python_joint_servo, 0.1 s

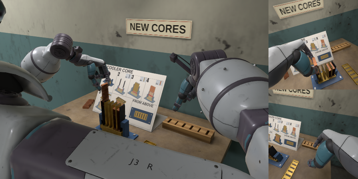R joints 93 82 -57 120 84 -55 47, 658 -333 261, 0 43 -90, 100 0 0, 38, tips 21 18 153, 21 98 155, 9 54 92. L joints 81 40 -41 132 47 -93 70, 642 56 258, 6 -33 -94, -100 2 -7, 20, tips 22 -30 153, 22 -87 154, 9 -55 82. Torso joints 416. Base. Camera -34 -603 612, 76 53 -38, 57 -82 -1
right.servo_j([1.621, 1.433, -0.995, 2.095, 1.472, -0.953, 0.821])
right.gripper.move(0.038)
right.move_thumb(0.021, 0.018, 0.153)
right.move_index(0.021, 0.098, 0.155)
right.move_middle(0.009, 0.054, 0.092)
left.servo_j([1.421, 0.698, -0.713, 2.301, 0.820, -1.629, 1.219])
left.gripper.move(0.020)
left.move_thumb(0.022, -0.030, 0.153)
left.move_index(0.022, -0.087, 0.154)
left.move_middle(0.009, -0.055, 0.082)
torso.move(0.416)
base.move(0.000, 0.000, 0.000)

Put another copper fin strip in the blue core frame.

right.move_index(0.021, 0.097, 0.154)
right.move_middle(0.009, 0.054, 0.093)
left.servo_j([1.382, 0.703, -0.722, 2.302, 0.792, -1.613, 1.237])
left.gripper.move(0.005)
left.move_thumb(0.021, -0.035, 0.152)
left.move_index(0.022, -0.083, 0.154)
left.move_middle(0.009, -0.055, 0.083)
